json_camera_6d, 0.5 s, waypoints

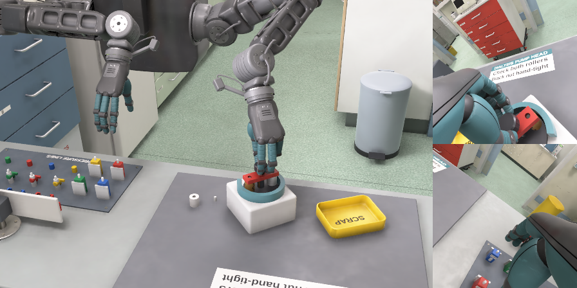R -239 -66 1270, 3 86 50, -27 49 -83, 96, tips 15 -12 123, 21 106 124, 4 106 125, -13 107 122. L 99 45 1121, 3 86 51, -26 -48 84, 22, tips 16 -28 124, 25 -65 125, 6 -64 125, -10 -43 56. Camera 753, -3 -86 -50
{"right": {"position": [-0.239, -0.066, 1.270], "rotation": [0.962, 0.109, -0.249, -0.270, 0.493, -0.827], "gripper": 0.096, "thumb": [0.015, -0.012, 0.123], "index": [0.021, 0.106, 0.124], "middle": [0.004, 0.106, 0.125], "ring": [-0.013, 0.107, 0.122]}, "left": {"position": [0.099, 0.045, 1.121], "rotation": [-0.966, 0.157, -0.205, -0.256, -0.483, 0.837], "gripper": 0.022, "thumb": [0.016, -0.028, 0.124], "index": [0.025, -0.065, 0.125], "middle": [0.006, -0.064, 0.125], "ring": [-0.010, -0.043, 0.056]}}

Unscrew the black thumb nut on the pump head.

{"right": {"position": [-0.238, -0.066, 1.271], "rotation": [0.962, 0.108, -0.249, -0.269, 0.494, -0.827], "gripper": 0.096, "thumb": [0.015, -0.012, 0.123], "index": [0.021, 0.106, 0.124], "middle": [0.004, 0.106, 0.125], "ring": [-0.013, 0.107, 0.122]}, "left": {"position": [0.103, 0.045, 1.119], "rotation": [-0.127, 0.502, -0.855, -0.991, -0.032, 0.128], "gripper": 0.007, "thumb": [0.017, -0.045, 0.119], "index": [0.023, -0.056, 0.123], "middle": [0.006, -0.057, 0.122], "ring": [-0.010, -0.042, 0.056]}}
